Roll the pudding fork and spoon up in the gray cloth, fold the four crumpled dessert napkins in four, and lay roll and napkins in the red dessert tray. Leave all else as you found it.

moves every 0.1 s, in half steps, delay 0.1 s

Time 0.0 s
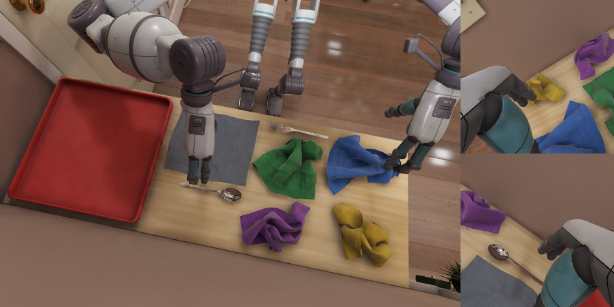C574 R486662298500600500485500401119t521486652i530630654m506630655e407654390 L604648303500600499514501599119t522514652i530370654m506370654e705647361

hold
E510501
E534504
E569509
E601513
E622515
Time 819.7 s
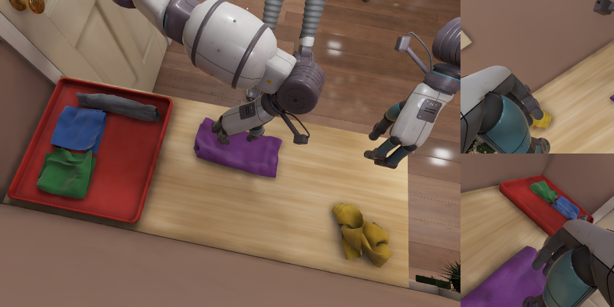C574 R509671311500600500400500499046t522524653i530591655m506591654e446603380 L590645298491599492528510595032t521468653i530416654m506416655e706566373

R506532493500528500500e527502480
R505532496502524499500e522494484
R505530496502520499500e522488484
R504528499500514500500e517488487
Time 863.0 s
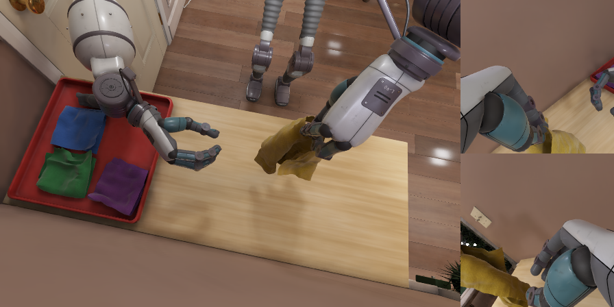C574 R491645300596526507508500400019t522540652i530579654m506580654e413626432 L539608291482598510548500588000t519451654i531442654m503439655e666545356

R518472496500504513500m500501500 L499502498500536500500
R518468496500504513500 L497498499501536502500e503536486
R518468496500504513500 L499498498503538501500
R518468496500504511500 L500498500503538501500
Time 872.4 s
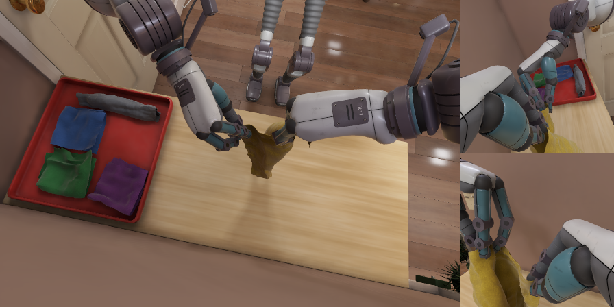C574 R506622297563576488499485401000t519550654i530562655m504559654e410593427 L529609294484597519598513515000t518451654i531442653m503438655e657576344

R469462507510506522500e503462497 L477506508500500511500
R469462507510504522500 L476506509498500511500
R470454507510504522500 L476504509498500513500
R470462507512504521500 L476510511498500513500
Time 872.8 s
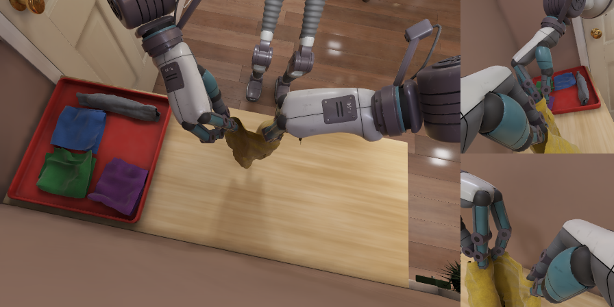C574 R498614298551585491496491400000t519550654i530562655m504559654e411586427 L524610295477596517597520515000t518451654i531442653m503438655e658578344

R474462503509504520500 L477506508498500511500
R475466503509504518500 L479506508498500511500
R481472505508504516500 L483506506499500509500
R486478503507502512500 L487504505500500506500
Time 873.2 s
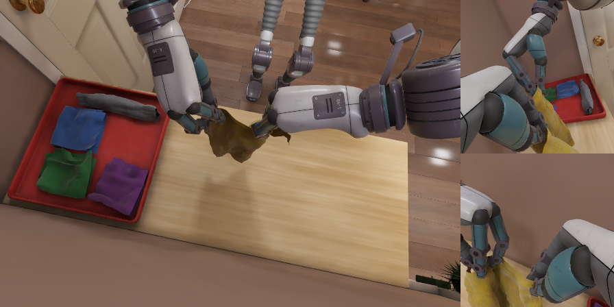C574 R492607299540592495494497400000t519551654i530562655m504559654e412581425 L520611297470594516595528515000t518451654i531442653m503438655e658582343

R494488500 L492500503499500504500
hold
R498500501
hold
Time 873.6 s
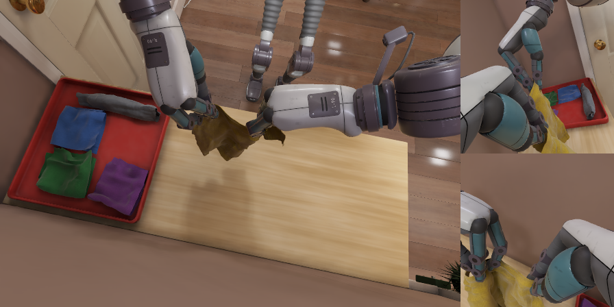C574 R490604300535594498493500400000t519551654i530562655m504559654e413578424 L518612298467593516594531515000t518451654i531442653m503438655e658584343

L500500500
hold
hold
hold
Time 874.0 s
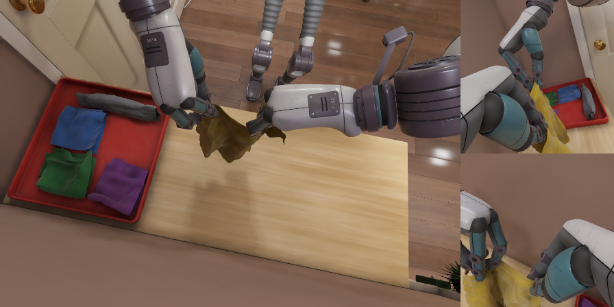C574 R490604300535594498493500400000t519551654i530562655m504559654e413579424 L518612298467593516594531515000t518451654i531442653m503438655e658584343

hold
hold
hold
hold
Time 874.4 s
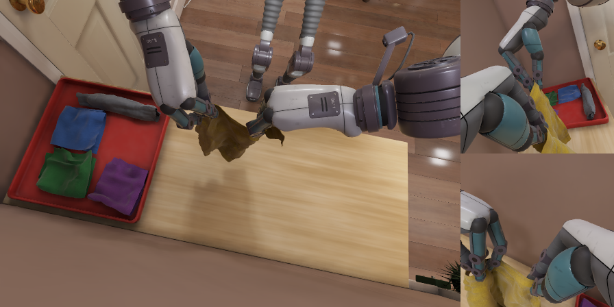C574 R490604300535594498493500400000t519551654i530562655m504559654e413579424 L518612297467593516594531515000t518451654i531442653m503438655e658584343

hold
hold
hold
hold
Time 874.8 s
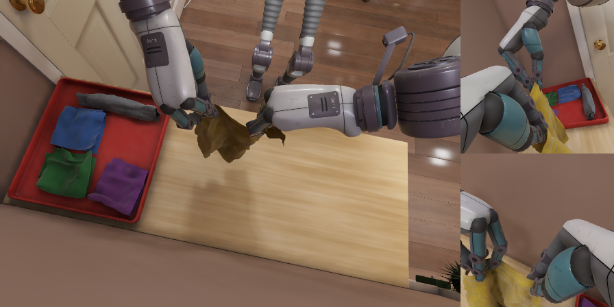C574 R490604300535594498493500400000t519551654i530562655m504560654e413579424 L518612297467593516594531515000t518451654i531442653m503438655e658584343

hold
hold
hold
hold
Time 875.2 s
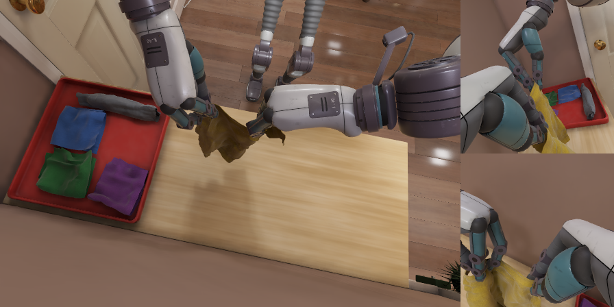C574 R490604300535594498493500400000t519551654i530562655m504560654e413579424 L518612297467593516594531515000t518451654i531442653m503438655e658584343

hold
Lt507468485i498516492m504510494
Lt505487494i499501498m503499497
Lt503510499i500482501m501487499
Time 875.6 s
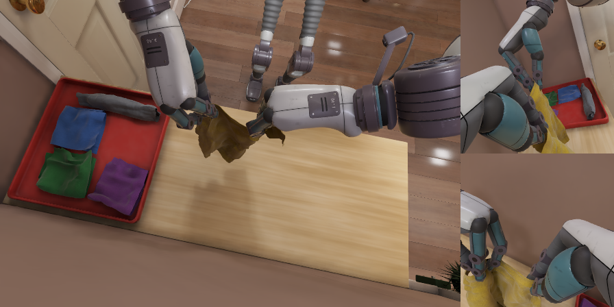C574 R490604300535594498493500400000t519551654i530562655m504560654e413579424 L518612297467593516594531515000t518451654i530442653m504438655e658584343

Lt504518501i501479502m501482500
Lt505519501i499481500m500482500
Lt502512500i499486500m501489500
Lt500503500i499493500m500496500
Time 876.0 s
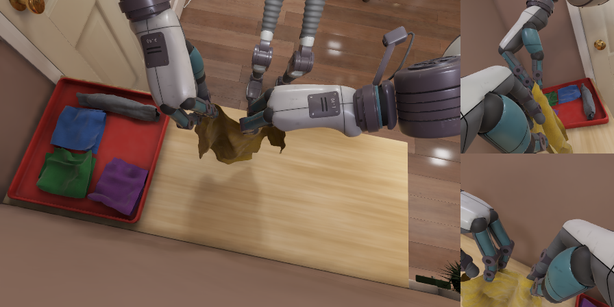C574 R490604300535594498493500400000t519551654i530562655m504560654e413579424 L518612297467593516594531515023t521465653i530423655m506420655e658584343

Li500497501
L504496501
L511488500502498499500
L517480500504494501500
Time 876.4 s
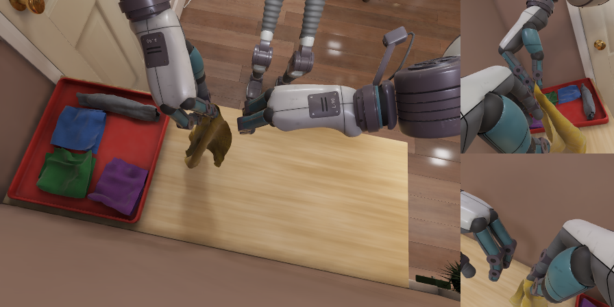C574 R490604300535594498493500400000t519551654i530562655m504560654e413579424 L518612298467593516594531514031t521468653i529416655m506416655e658584343

L522476501504494501500
L526478501504494501500
L526482501504492501500
L529490498506490500500e529490511
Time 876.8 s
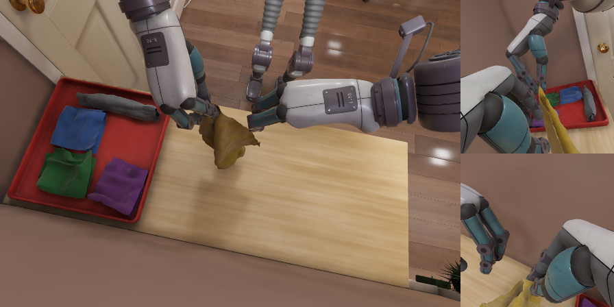C574 R490604300535594498493500400000t519551654i530562655m504560654e413579424 L522607298466592517593531519031t521468653i529417655m506416655e662582344

L530496495509490501500e527494509
Re500492500 L532504495513490502500e526500507
L533510492515488501500e527504509
L535512491517488500500e530504512
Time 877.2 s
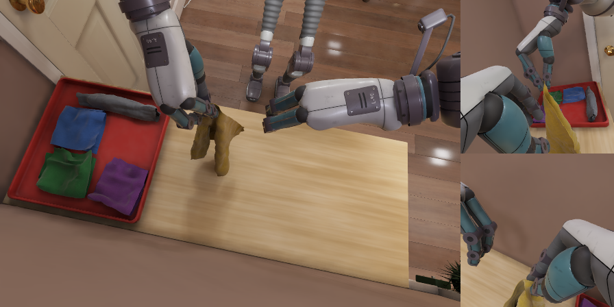C574 R490604300535594498493500400000t519551654i530562655m504560654e413578424 L528606297464591520591530527031t521468653i529417655m506416655e668581346

L540516492520486501500
L538518493520486503500
L538524493522486503500
L533522492522486503500
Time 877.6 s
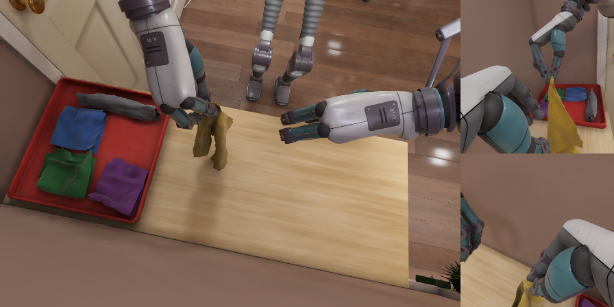C574 R490604300535594498493500400000t519551654i530562655m504560654e413577424 L535609296461587528588527540031t521468653i529417655m506416655e674583349

L530524493524484502500
L523524494524484502500
L516522496522484503500e518504508
L509526497522482503500t500499500i500501500m500501500
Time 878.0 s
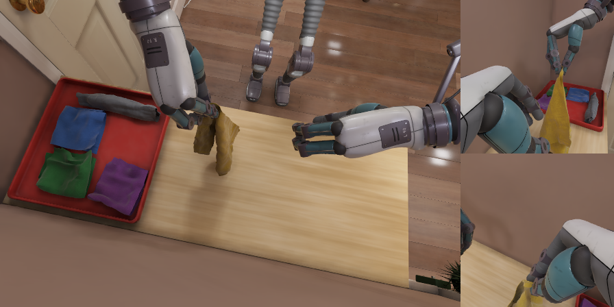C574 R490604300535594498493500400000t519551654i530562655m504560654e413577424 L541614295455580539582520554031t521468653i529417655m506416655e680587351

R500500500 L504530499523480504500
L500534500524478508500
L500542500525478510500t500499500m500501500
L500546500525476510500
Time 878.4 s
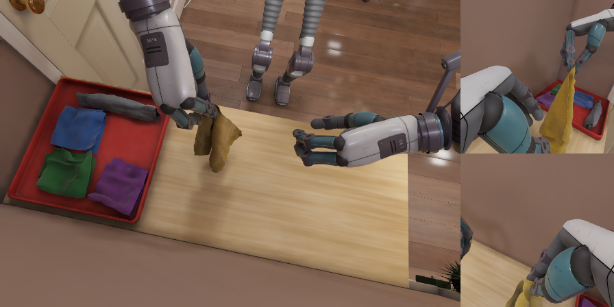C574 R490604300535594498493500400000t519551654i530562655m504560654e413577424 L542620295446571544572513568029t521467653i529417655m506417655e684591353

L497546499526474512500e521520511
L496546501526474512500e519516510
L497544503523476511500e516518509
L497536503519480510500e511516507
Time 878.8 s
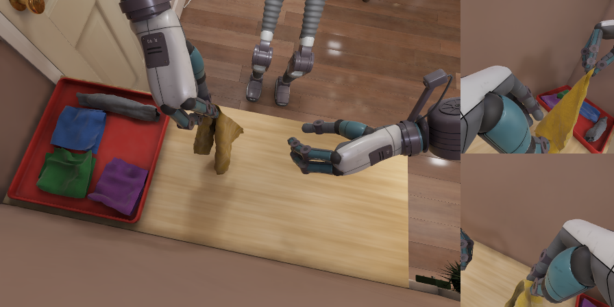C574 R490604300535594498493500400000t519551654i530562655m504560654e413578424 L541629295432558546559505581028t522466653i529418655m506418655e687595355

L496530501516484509500
L498520501510490505500
hold
hold
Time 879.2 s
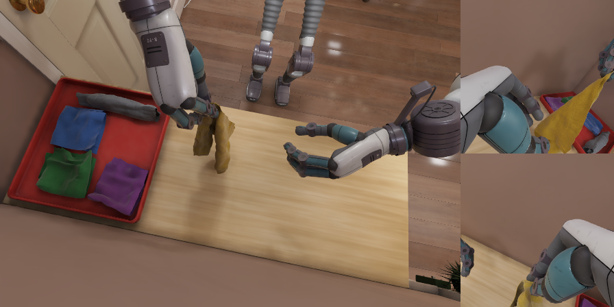C574 R490604300535594498493500400000t519551654i530562655m504560654e413578424 L540633295426550544551500586028t522466653i529418655m506418655e689596356

L500500500500500500500
hold
hold
hold
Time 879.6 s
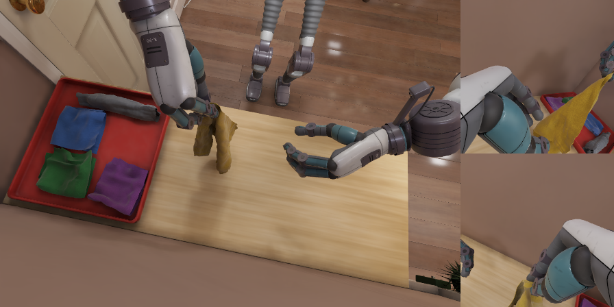C574 R490604300535594498493500400000t519551654i530562655m504560654e413578424 L540633295425550544551500586028t522466653i529418655m506418655e689596356

hold
hold
hold
hold
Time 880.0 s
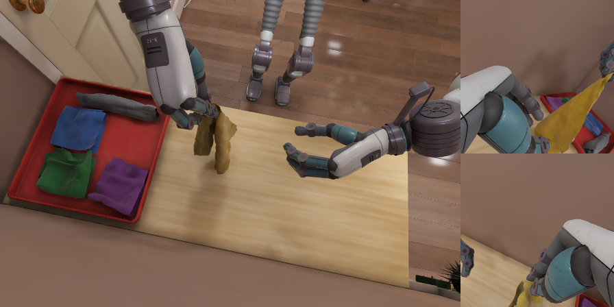C574 R490604300535594498493500400000t519551654i530562655m504560654e413578424 L540633295425550544551500586028t522466653i529418655m506418655e689596356

hold
hold
hold
hold
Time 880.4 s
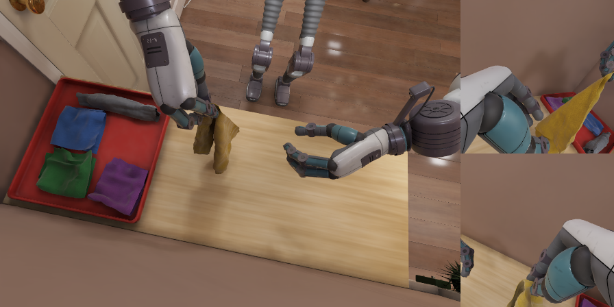C574 R490604300535594498493500400000t519551654i530562655m504560654e413578424 L540633295425550544551500586028t522466653i529418655m506418655e689596356

hold
hold
R500500500501502502500 Lt500499500i500502500
R500500500501506502500 L497504499501498502500t500498500m500501500
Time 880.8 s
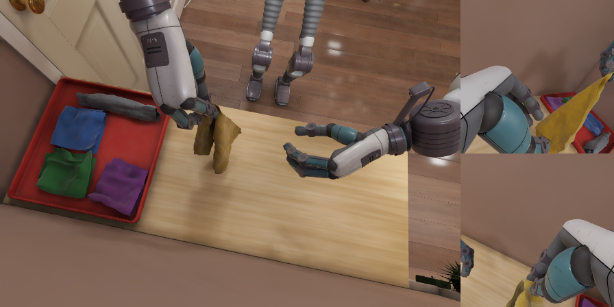C574 R490604300534594498493500400000t519551654i530562655m504560654e413578424 L540633295425550544551500586028t522466653i529418655m506418655e689596356

R501500502500510500500 L495508498t500493498i500506498m500503499
R501500502500514500500 L493512498501496502500t500498500i500502500m500501500
R501498502498516501500 L491510499501496504500t499500500i501500500m500501500
R501498504500518500500 L491512499501494504500t500503501i500498501
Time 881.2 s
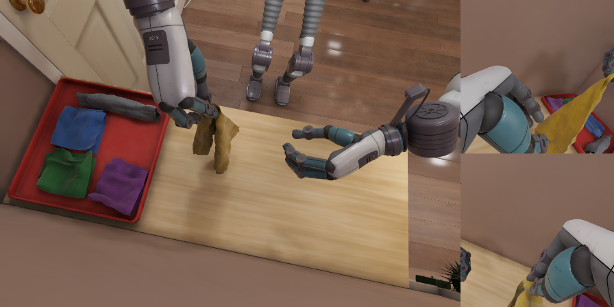C574 R490604300534594495486500401000t519551654i530562655m504559654e413577424 L539635295424549543549500587021t522462653i529422654m506420654e688597356

R501500504500522500500 L490516497501494504500
R501500504500524500500 L488516496501494504500t500501500
R501500504501526502500 L487520498502494506500
R501500504501526502500 L486520497502494506500
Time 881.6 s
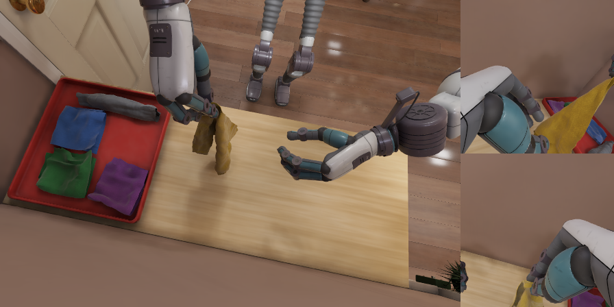C574 R490604301533594490471500404000t519551654i530562655m504559654e413576424 L537638294421546540546500589024t521464653i529420655m506420654e687599355

R501500504501528502500 L486522497502494506500
R501500504500528500500e507484491 L486520497502492506500
R501498504500528500500 L486522497504492505500
R501498504500528500500 L486518497502492506500
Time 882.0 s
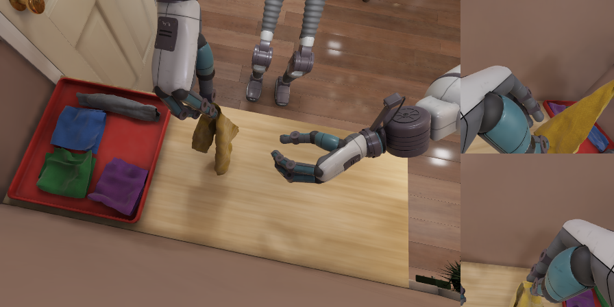C574 R490604301530594484453500412000t519551654i530562655m504559654e414574423 L534642293417542537541501591024t521465653i529420655m506420654e686603355

R501500504501530502500 L486522497502494506500
R501500504501530502500 L486522497502494506500
R503498503501528502500 L486522497502492506500
R501500504501526502500 L486518497502492506500
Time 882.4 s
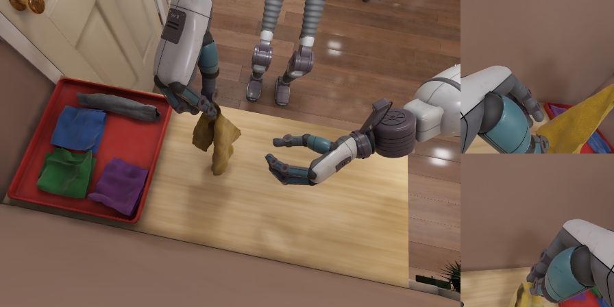C574 R491604302526594478436500423000t519551654i530562655m504559654e416572420 L531646292414539534537500593024t521465653i529420655m506420654e684607354

R503498503501526502500e517482477 L487518498502494506500
R501500504500526500500 L489518498501494504500
R503498503500524500500 L489518498501494504500
R503500503501520502500 L488512496501494504500
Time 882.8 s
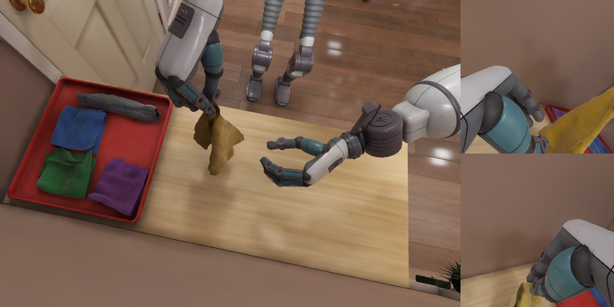C574 R491604302522594473423500436000t519551654i530561655m504559654e418570416 L528650292412535531533501594024t521465653i529420655m506420654e682610353

R503500503501518502500 L489514498501496504500
R501500502500516500500 L493510498501496504500
R501500502500512500500 L496510499
R500500500500508500500 L496504499
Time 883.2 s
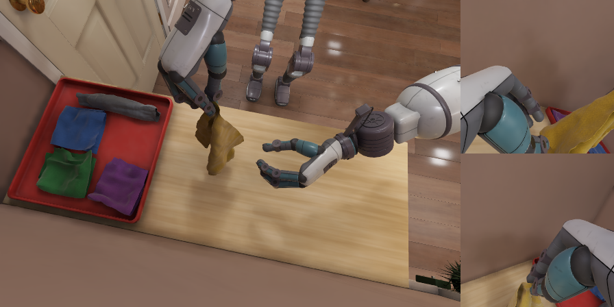C574 R491604303518594471416499446000t519551654i530561655m504559654e421568413 L526652291410533528530500595024t521465653i529420655m506420654e681612353

R500500500 L497502499500498500500
hold
hold
hold
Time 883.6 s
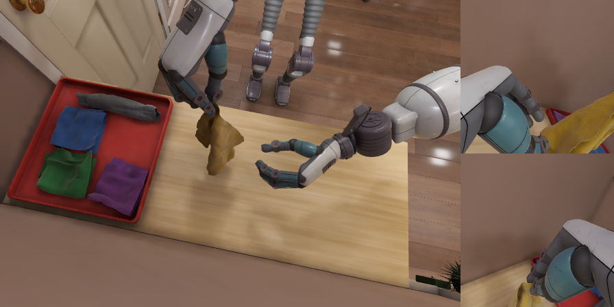C574 R491604303518594470415499448000t519551654i530561655m504559654e421568412 L526652291409532527529500596024t521465653i529420655m506420654e680612353

hold
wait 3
R500498500500504500500
R500498500502510499500
R500496500503516501500e513484484
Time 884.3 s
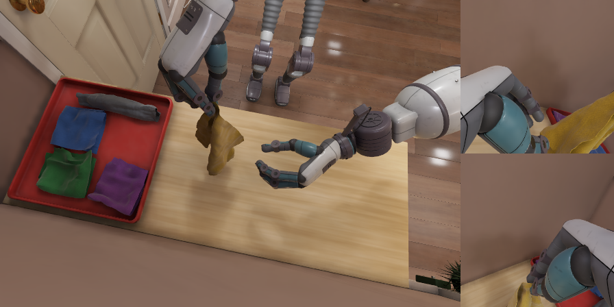C574 R491603303517594470414499448000t519551654i530561655m504559654e421568412 L526652291409532527529500596024t521465653i529420655m506420654e680612353

R501496497501518502500
R501494497500522500500
R502496499500524500500
R500494500500526500500
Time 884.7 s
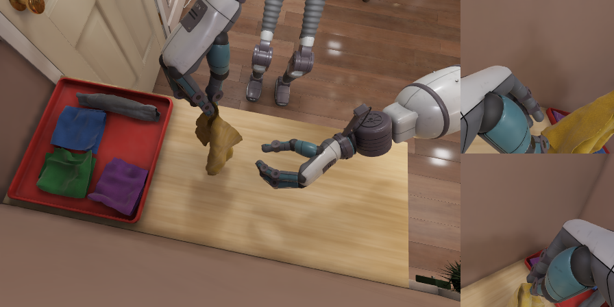C574 R491603302514594469409500459000t519551654i530562655m505559654e424566408 L526652291409532527529500596024t521465653i529420655m506420654e680612353

R501494497501526502500
R501494497501524502500e523482477
R501494497500524500500e527470480
R500494500500522500500e524468485
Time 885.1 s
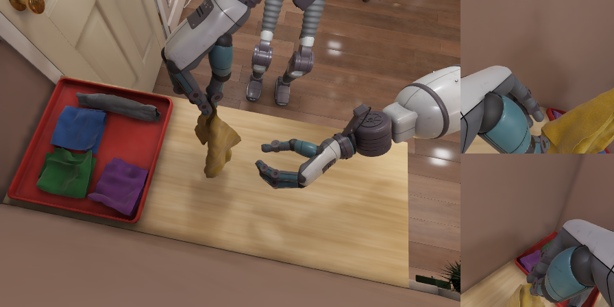C574 R491602302508594467403500475000t519551654i530562655m505559654e429563403 L526652291409532527529500596024t521465653i529420655m506420654e680612353

R500494500502520499500e524468485
R500496500503518501500e521470488
R501496497500514500500
R499500498500508500500e512486493
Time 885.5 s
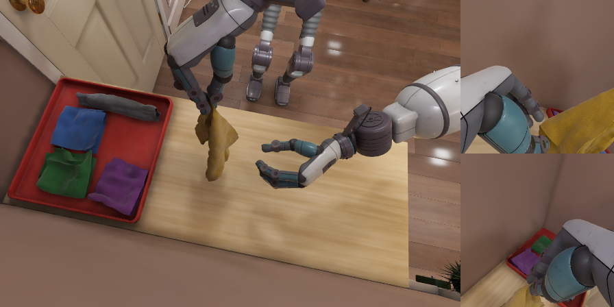C574 R490600302504594466401500490000t519551654i530562655m505559654e433557401 L526652291409532527529500596024t521465653i529420655m506420654e680612353

R500500500
hold
hold
hold
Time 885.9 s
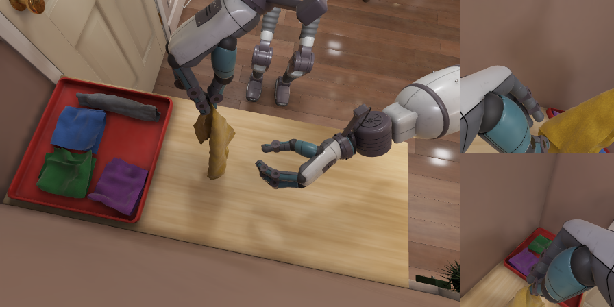C574 R490600302502594466400500493000t519551654i530562655m505558654e434555400 L526652291409532527529500596024t521465653i529420655m506420654e680612353

L500500500
hold
hold
hold
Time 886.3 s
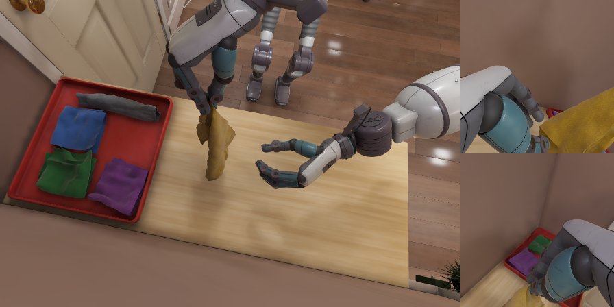C574 R490600302502594466400500493000t519551654i530562655m505558654e434555400 L526652291409532527529500596024t521465653i529420655m506420654e680611353

hold
hold
hold
hold
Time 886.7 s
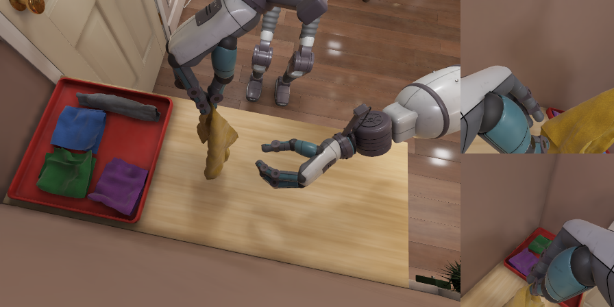C574 R490600302502594466400500493000t519551654i530562655m505558654e434555400 L526652291409532527529500596024t521465653i529420655m506420654e680611353

hold
hold
hold
hold
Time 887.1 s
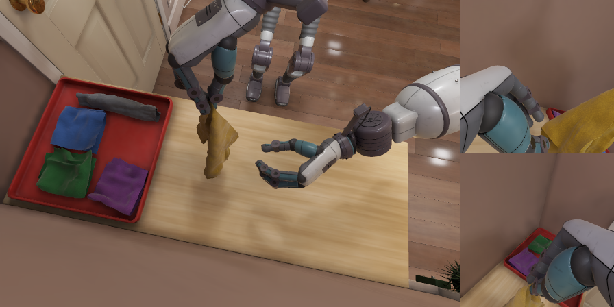C574 R490600302502594466400500493000t519551654i530562655m505558654e434555400 L526652291409532527529500596024t521465653i529420655m506420654e680611353

hold
hold
hold
hold
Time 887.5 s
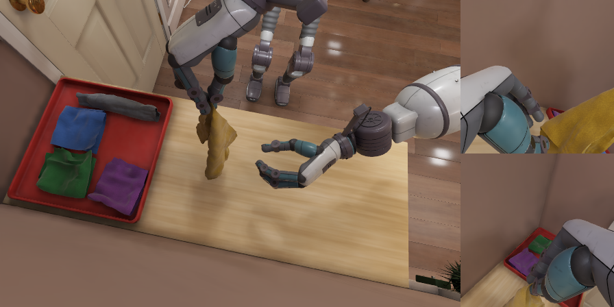C574 R490600302502594466400500493000t519551654i530562655m505558654e434555400 L526652291409532527529500596024t521465653i529420655m506420654e680611353

hold
hold
hold
hold
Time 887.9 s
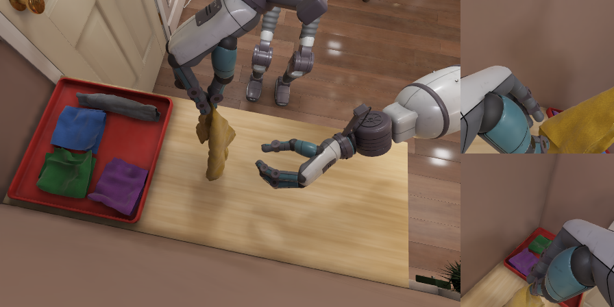C574 R490600302502594466400500493000t519551654i530562655m505558654e434555400 L526652291409532527529500596024t521465653i529420655m506420654e680611353

hold
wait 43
R498500501500496500500 L499500504501498502500
R498500501500490500500 L501500508499496503500
R498500501500484500500 L498500511498492505500
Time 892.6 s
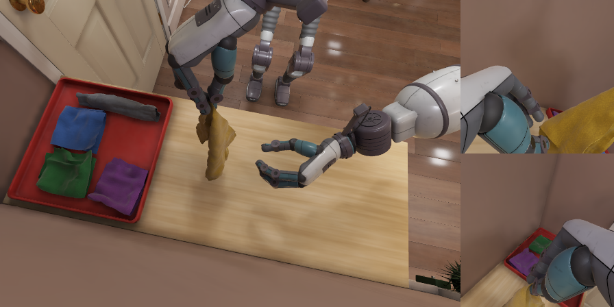C574 R490600302503594467400500491000t519551654i530562655m505558654e434556400 L526652291409532527528500596024t521465653i529420655m506420654e680611353

R498500501500480500500 L497498514496490506500
R497500499500478500500 L497500516496490508500
R497500499499476498500 L498500518496488508500e503496501
R497500499499474498500 L498504518496488508500e500496500
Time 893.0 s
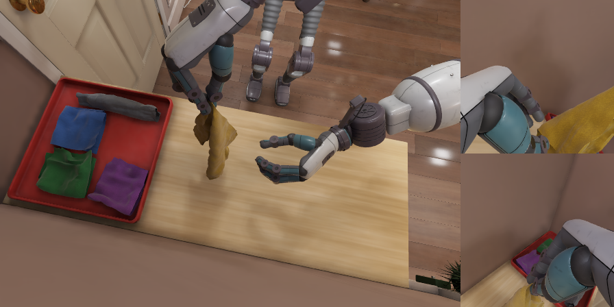C574 R490600302507594468403500477000t519551654i530561655m504559654e431557404 L525652294406528520522504598024t521465653i529420655m506420654e681609353

R498498501497472499500 L496500518496486508500e499494498
R498500501498472501500 L496500518496488508500e497500499
R498500501500474500500 L496500518496488508500
R497498499499476498500 L497498516496488508500
